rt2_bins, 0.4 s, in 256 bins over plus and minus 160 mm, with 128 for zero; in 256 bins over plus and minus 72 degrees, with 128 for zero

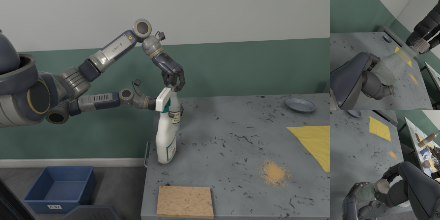R 564 -146 209, -1 1 -100, 34 -94 -1, 28, tips 23 24 124, 23 69 126, 6 64 124, -10 41 57, -22 41 51. L 566 -161 93, -3 -97 -25, -100 2 0, 36, tips 16 -18 123, 21 -68 125, 4 -70 125, -12 -74 121, -28 -83 110. Camera 90 -635 560, 54 63 -56, 73 -68 -5

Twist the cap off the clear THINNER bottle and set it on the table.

0 128 128 128 128 127 168 221 125 128 128 128 128 128 128 129 129 127 129 127 128 128 128 128 128 128 128 128 128 208 128 128 128 128 128 128 128 128 128 128 128 128 128 128 128
